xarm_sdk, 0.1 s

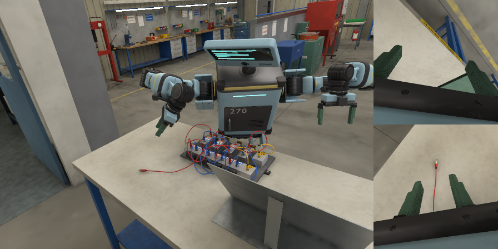R 465 -430 245, -4 -61 -79, -97 -17 18, 46. L 371 335 208, 19 0 -98, 0 100 0, 110. Base. Camera 1287 -168 686, -88 -14 -45, -11 99 -10
right.set_servo_cartesian([465.1, -429.7, 244.6, 166.9, -35.7, -72.2])
right.set_gripper_position(352)
left.set_servo_cartesian([371.5, 335.2, 207.6, 179.7, 11.2, 179.9])
left.set_gripper_position(850)
base.move(0.0, 0.0, 0.0)

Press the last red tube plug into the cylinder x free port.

right.set_servo_cartesian([459.8, -443.8, 206.0, 168.8, -44.3, -77.4])
left.set_servo_cartesian([371.7, 335.6, 207.5, 179.7, 11.2, 179.9])
base.move(0.1, 0.1, 0.0)
